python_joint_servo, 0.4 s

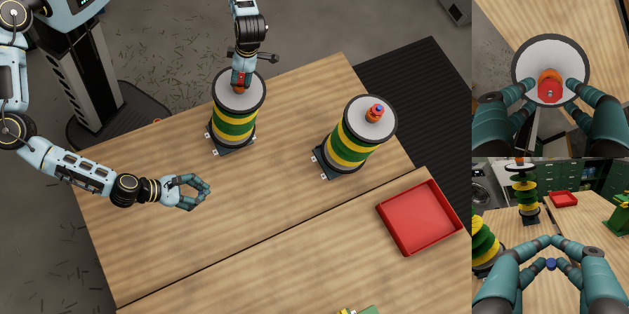R joints 50 52 -62 71 127 -30 22, 662 -247 362, 65 62 -44, 69 -72 0, 0, tips 19 -6 130, 19 7 130, -19 15 131, -19 -13 131. L joints 75 14 -61 68 66 -107 163, 561 82 441, 0 0 -100, 44 -90 0, 39, tips 19 28 131, 19 -28 131, -19 -28 131, -19 28 131. Torso joints 875. Base. Camera 868 -558 1589, -14 34 -93, 82 57 8
right.servo_j([0.876, 0.905, -1.078, 1.240, 2.224, -0.529, 0.384])
right.gripper.move(0.000)
right.move_thumb(0.019, -0.006, 0.130)
right.move_index(0.019, 0.007, 0.130)
right.move_middle(-0.019, 0.015, 0.131)
right.move_ring(-0.019, -0.013, 0.131)
left.servo_j([1.306, 0.248, -1.060, 1.191, 1.151, -1.865, 2.844])
left.gripper.move(0.039)
left.move_thumb(0.019, 0.028, 0.131)
left.move_index(0.019, -0.028, 0.131)
left.move_middle(-0.019, -0.028, 0.131)
left.move_ring(-0.019, 0.028, 0.131)
torso.move(0.875)
base.move(0.000, 0.000, 0.000)

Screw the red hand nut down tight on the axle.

right.move_thumb(0.019, -0.005, 0.130)
right.move_index(0.019, 0.004, 0.129)
right.move_middle(-0.019, 0.008, 0.129)
right.move_ring(-0.019, -0.007, 0.129)
left.servo_j([1.279, 0.256, -1.066, 1.205, 1.135, -1.840, 2.847])
left.gripper.move(0.009)
left.move_thumb(0.019, 0.013, 0.131)
left.move_index(0.019, -0.014, 0.131)
left.move_middle(-0.019, -0.014, 0.131)
left.move_ring(-0.019, 0.014, 0.131)
